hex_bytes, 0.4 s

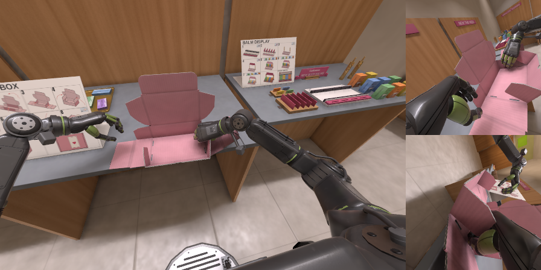R 0 487 449, -18 84 50, -97 -6 -25, 0, tips 14 41 123, 20 53 126, 5 52 124, -12 51 121, -28 50 110. L -331 392 393, 39 90 19, -54 39 -75, 24, tips 17 -28 125, 21 -66 125, 4 -66 125, -13 -67 122, -42 -64 109. Base. Camera 1356, 0 71 70, 100 0 0

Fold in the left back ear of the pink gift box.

800800800800800800FFF80080080080080080080080080080080080080080080065083292C8D682A4F2C14800800800800800800800800800800800800800800800800800800
